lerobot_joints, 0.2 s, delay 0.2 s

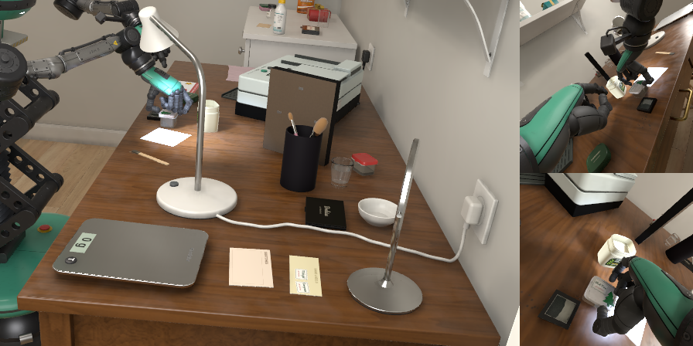R joints 39 35 -52 110 15 -77 62, 513 -98 29, 2 7 -100, 100 -9 1, 28, tips 16 17 107, 16 77 108, 6 43 74, -10 40 66, -21 39 60. L joints 19 53 -34 129 42 -38 10, 450 74 108, 28 -29 -91, -66 63 -41, 0, tips 33 -78 94, 29 -110 122, 6 -40 64, -10 -38 59, -22 -37 55. Torso joints 226. Base. Camera 703 -1548 529, 4 91 -41, 100 0 9
{"right_j1.pos": 39.1, "right_j2.pos": 35.2, "right_j3.pos": -51.8, "right_j4.pos": 109.9, "right_j5.pos": 15.4, "right_j6.pos": -77.2, "right_j7.pos": 61.6, "right_grip.pos": 29, "right_thumb_x.pos": 16.1, "right_thumb_y.pos": 16.9, "right_thumb_z.pos": 106.8, "right_index_x.pos": 16.0, "right_index_y.pos": 77.0, "right_index_z.pos": 107.8, "right_middle_x.pos": 6.5, "right_middle_y.pos": 43.2, "right_middle_z.pos": 73.9, "right_ring_x.pos": -10.1, "right_ring_y.pos": 40.4, "right_ring_z.pos": 65.9, "right_little_x.pos": -21.1, "right_little_y.pos": 39.0, "right_little_z.pos": 59.7, "left_j1.pos": 19.1, "left_j2.pos": 53.5, "left_j3.pos": -33.8, "left_j4.pos": 128.9, "left_j5.pos": 41.9, "left_j6.pos": -37.6, "left_j7.pos": 10.2, "left_grip.pos": 0, "left_thumb_x.pos": 32.6, "left_thumb_y.pos": -78.4, "left_thumb_z.pos": 94.5, "left_index_x.pos": 28.8, "left_index_y.pos": -109.7, "left_index_z.pos": 121.8, "left_middle_x.pos": 5.7, "left_middle_y.pos": -39.7, "left_middle_z.pos": 64.1, "left_ring_x.pos": -9.7, "left_ring_y.pos": -37.5, "left_ring_z.pos": 58.8, "left_little_x.pos": -22.0, "left_little_y.pos": -37.0, "left_little_z.pos": 54.7, "t1.pos": 226.2, "forward.pos": 0.0, "left.pos": 0.0, "turn_left.pos": 0.0}

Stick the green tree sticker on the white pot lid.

{"right_j1.pos": 39.1, "right_j2.pos": 35.2, "right_j3.pos": -51.8, "right_j4.pos": 109.9, "right_j5.pos": 15.3, "right_j6.pos": -77.2, "right_j7.pos": 61.6, "right_grip.pos": 20, "right_thumb_x.pos": 17.1, "right_thumb_y.pos": 22.9, "right_thumb_z.pos": 106.8, "right_index_x.pos": 17.0, "right_index_y.pos": 72.0, "right_index_z.pos": 107.8, "right_middle_x.pos": 6.5, "right_middle_y.pos": 43.2, "right_middle_z.pos": 73.5, "right_ring_x.pos": -10.2, "right_ring_y.pos": 40.4, "right_ring_z.pos": 65.9, "right_little_x.pos": -20.8, "right_little_y.pos": 39.0, "right_little_z.pos": 59.8, "left_j1.pos": 19.0, "left_j2.pos": 53.5, "left_j3.pos": -33.8, "left_j4.pos": 128.9, "left_j5.pos": 41.9, "left_j6.pos": -37.6, "left_j7.pos": 10.2, "left_grip.pos": 0, "left_thumb_x.pos": 32.5, "left_thumb_y.pos": -78.4, "left_thumb_z.pos": 94.5, "left_index_x.pos": 28.7, "left_index_y.pos": -109.0, "left_index_z.pos": 121.9, "left_middle_x.pos": 5.7, "left_middle_y.pos": -39.7, "left_middle_z.pos": 64.0, "left_ring_x.pos": -9.8, "left_ring_y.pos": -37.6, "left_ring_z.pos": 58.8, "left_little_x.pos": -21.8, "left_little_y.pos": -37.0, "left_little_z.pos": 54.6, "t1.pos": 226.2, "forward.pos": 0.0, "left.pos": -0.1, "turn_left.pos": 0.0}
